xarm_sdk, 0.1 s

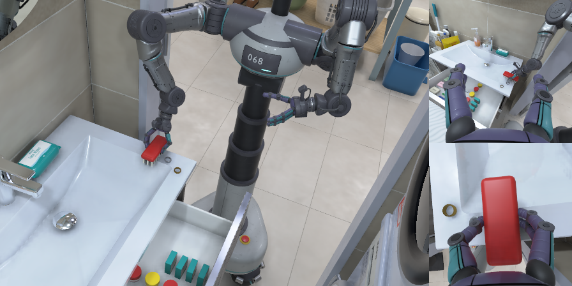R 315 -224 896, 54 -3 -84, -4 -100 1, 38, tips 0 -24 95, 8 26 96, -8 26 96. L 308 80 1177, 37 -90 -22, -92 -39 7, 83, tips 0 50 96, 8 -49 97, -8 -49 97. Camera 1209 181 1881, -70 -17 -69, -35 93 13
right.set_servo_cartesian([315.1, -223.9, 896.3, 179.6, -32.5, -2.1])
right.set_gripper_position(393)
right.move_thumb(0.0, -24.1, 95.2)
right.move_index(7.6, 25.6, 96.5)
right.move_middle(-7.6, 25.6, 96.5)
left.set_servo_cartesian([307.6, 80.3, 1177.4, 161.2, -76.8, -48.4])
left.set_gripper_position(850)
left.move_thumb(0.0, 50.0, 96.0)
left.move_index(7.6, -49.4, 96.7)
left.move_middle(-7.6, -49.4, 96.7)

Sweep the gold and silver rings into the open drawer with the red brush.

right.set_servo_cartesian([316.3, -206.6, 891.7, 179.6, -32.5, -2.0])
right.set_gripper_position(238)
right.move_thumb(0.0, 9.9, 77.1)
right.move_index(7.6, -6.4, 84.4)
right.move_middle(-7.6, -6.4, 84.5)
left.set_servo_cartesian([307.7, 80.5, 1177.4, 161.2, -76.8, -48.4])
